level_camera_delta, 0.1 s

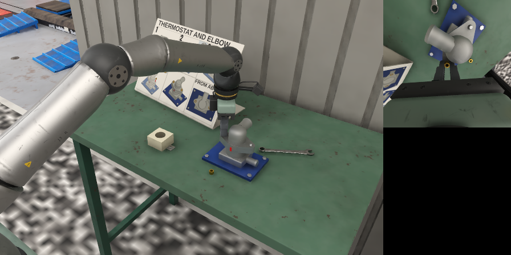R 95 610 864, 0 100 0, -2 0 -100, 12. Base. Camera 704, 0 57 82, 100 0 0

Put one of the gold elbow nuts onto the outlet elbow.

R500500500500536500494 B500500500
